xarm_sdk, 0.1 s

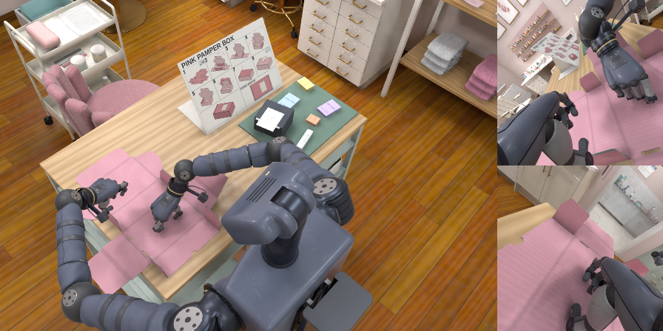R 508 -21 839, 1 2 -100, -1 100 2, 26, tips 17 18 106, 16 76 108, 6 43 74, -10 40 67, -21 39 60. L 640 70 938, 4 -16 -99, -20 97 -17, 26, tips 16 -18 106, 17 -75 107, 6 -44 74, -10 -40 66, -21 -39 60. Base. Camera -181 371 2233, 39 -44 -81, -72 -69 3
right.set_servo_cartesian([508.4, -21.4, 838.7, 179.0, 0.6, -179.4])
right.set_gripper_position(234)
right.move_thumb(17.1, 18.3, 106.3)
right.move_index(16.2, 76.1, 107.5)
right.move_middle(6.3, 43.5, 74.1)
right.move_ring(-10.1, 39.8, 66.6)
right.move_little(-21.5, 39.3, 60.0)
left.set_servo_cartesian([639.7, 70.2, 937.7, -170.3, 0.4, -168.5])
left.set_gripper_position(230)
left.move_thumb(16.3, -18.4, 106.1)
left.move_index(16.6, -75.1, 107.3)
left.move_middle(6.5, -43.7, 74.0)
left.move_ring(-9.7, -39.9, 66.2)
left.move_little(-21.0, -38.8, 59.6)
base.move(0.0, 0.0, 0.0)

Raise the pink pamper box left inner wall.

right.set_servo_cartesian([507.3, -24.1, 819.6, 180.2, 0.0, -179.5])
right.set_gripper_position(252)
right.move_thumb(18.4, 18.4, 106.4)
right.move_index(14.4, 79.1, 111.6)
right.move_middle(6.1, 43.2, 73.8)
right.move_ring(-10.2, 40.0, 67.1)
right.move_little(-20.9, 38.5, 59.5)
left.set_servo_cartesian([629.7, 121.9, 937.6, -170.0, 0.0, -170.0])
left.set_gripper_position(229)
left.move_thumb(16.6, -18.2, 105.8)
left.move_index(16.7, -75.2, 107.4)
left.move_middle(6.5, -43.7, 74.1)
left.move_ring(-9.8, -39.8, 66.2)
left.move_little(-21.4, -38.8, 58.8)
